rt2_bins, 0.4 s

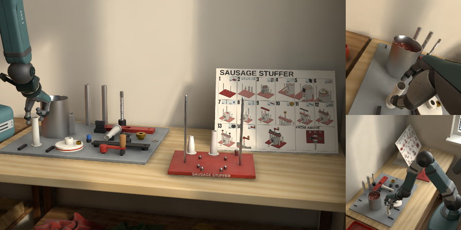R 521 92 956, 10 33 -94, 96 -29 0, 25, tips 15 19 124, 15 75 126, 7 43 74. Base. Camera -888 -818 1391, 93 28 -25, 29 -96 1

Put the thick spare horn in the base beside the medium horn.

0 128 128 128 128 128 128 213 128 133 128 128 123 128 128 128 128 128 128 128
